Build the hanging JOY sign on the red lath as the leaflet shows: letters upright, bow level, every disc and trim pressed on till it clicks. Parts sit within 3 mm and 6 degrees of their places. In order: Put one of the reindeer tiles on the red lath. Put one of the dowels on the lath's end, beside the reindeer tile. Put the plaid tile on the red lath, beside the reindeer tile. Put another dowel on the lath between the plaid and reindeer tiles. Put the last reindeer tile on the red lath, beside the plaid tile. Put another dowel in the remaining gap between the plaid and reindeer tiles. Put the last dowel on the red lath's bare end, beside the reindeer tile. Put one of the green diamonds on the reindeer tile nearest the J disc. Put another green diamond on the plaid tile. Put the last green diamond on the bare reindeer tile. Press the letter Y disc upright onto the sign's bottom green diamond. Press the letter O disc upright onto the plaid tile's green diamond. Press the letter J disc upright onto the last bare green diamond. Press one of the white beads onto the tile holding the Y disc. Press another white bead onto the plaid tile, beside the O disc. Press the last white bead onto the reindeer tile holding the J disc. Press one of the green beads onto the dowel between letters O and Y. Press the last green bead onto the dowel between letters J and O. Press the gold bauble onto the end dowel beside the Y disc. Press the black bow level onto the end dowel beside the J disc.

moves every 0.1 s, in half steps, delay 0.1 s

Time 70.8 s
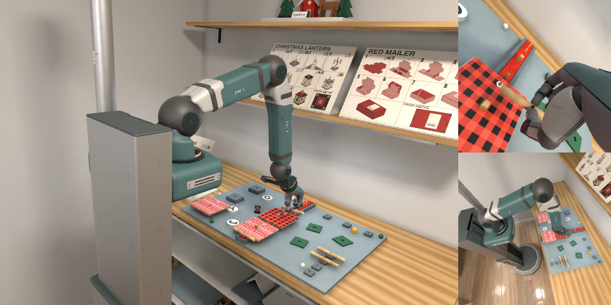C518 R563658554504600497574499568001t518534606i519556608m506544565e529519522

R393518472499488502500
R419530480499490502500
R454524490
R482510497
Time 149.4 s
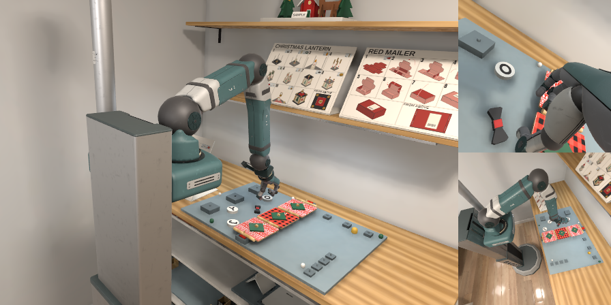C518 R541657583490599508572501570038t515510614i515583615m506544574e513519538

R405508497484442477500
R406510495487440474500
R409518495489440473500
R414524494493446475500
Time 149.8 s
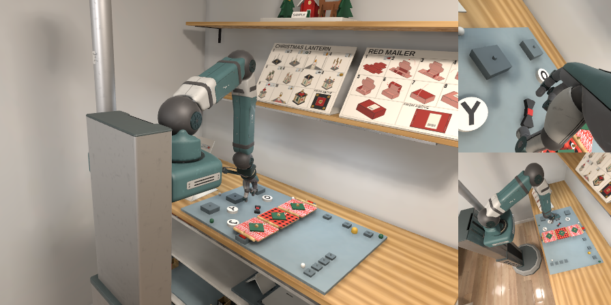C518 R523658581508600497537500593038t515510614i515583615m506544574e504519543

R443520497496466485500
hold
R494502501500498500500
hold
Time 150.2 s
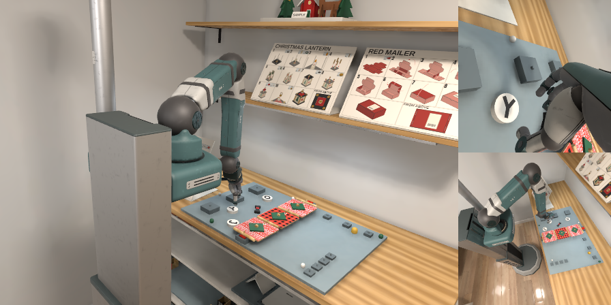C518 R515661581519598497517500599038t515510614i515583615m506544574e500521546

R496504499
R486522502500496500500
R475540504500494500500
R481542503
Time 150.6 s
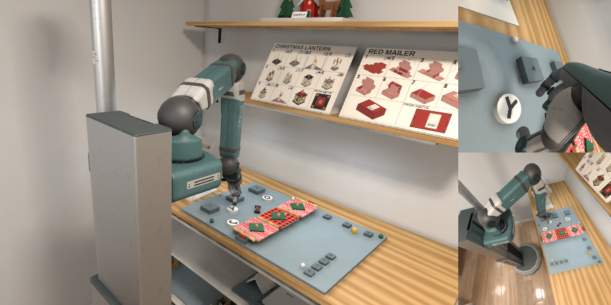C518 R513664581519598497515500599038t515510614i515583615m506544574e499525548

R490534500
R497526500
R498524499
R500516500
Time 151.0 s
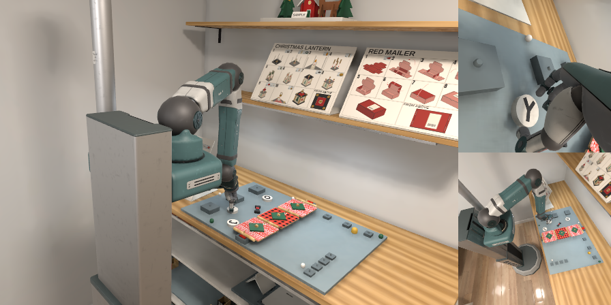C518 R511671581519598497514500599038t515510614i515583615m506544574e499531550

hold
hold
hold
hold
R500504500t501504495i501495492
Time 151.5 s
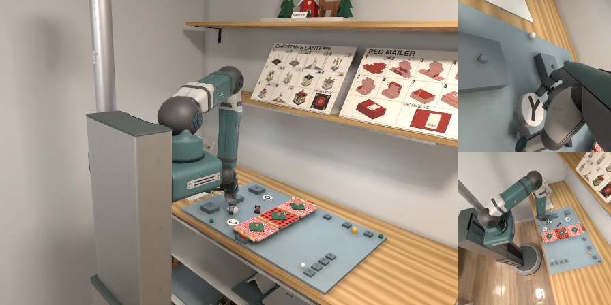C518 R511673581519598497514500599038t515510614i515583615m506544574e499532550

R503508500t501512492i501489492
R503508500i501489494
Rt501506498i500498500
Rt499498503i500500501m500500499
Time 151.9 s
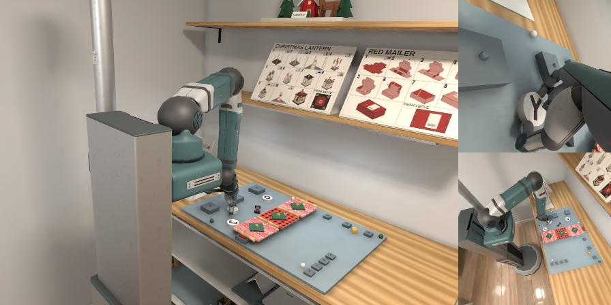C518 R511674581519598497514500599027t516518607i516576608m506544574e499534550

Rt499500503i500497500m500500497
Rt500503502i501495499
R500500500502502501500m500500497
R500500500503514509500t501506497i501494497m500500497
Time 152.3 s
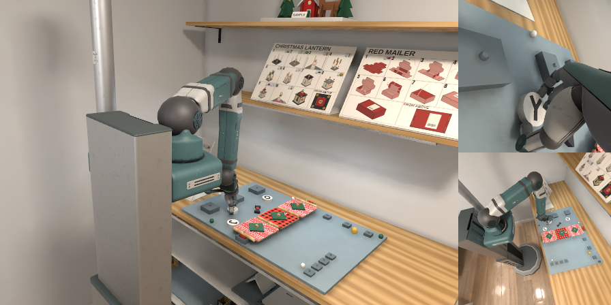C518 R511674581519598497514500599028t515516610i516576609m506544572e499534550

R503502500503528519500t501506495m500500497
R503502500506536526500t501506496m500500497
R503500500509538526500i501496499m500500497
R501500498510538524500m500500497
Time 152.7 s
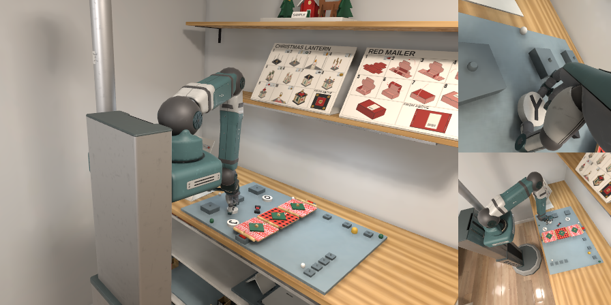C518 R511674581504600499534500594028t516517607i516575607m506544568e501534550

R501500498512538525500
R501500498513538524500m500500497
R501502498516538523500
R500502497518536523500
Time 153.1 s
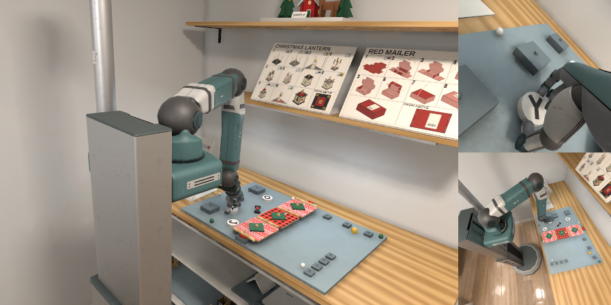C518 R510674582488599509558500581027t516517607i517576608m506544564e502535549

R501502496518534520500m500501499
R501500498511522512500
R501500498505508503500
hold
